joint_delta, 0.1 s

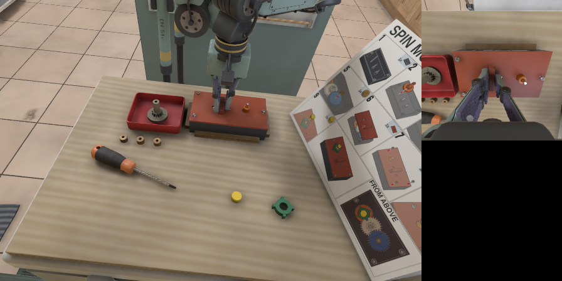R joints -89 108 66 124 61 98 -44, 553 128 82, 0 0 -100, -6 100 0, 11. Torso joints 563. Base. Camera 1032 135 516, -63 -3 -78, -14 99 7

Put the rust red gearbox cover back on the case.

R500499501501501499500515
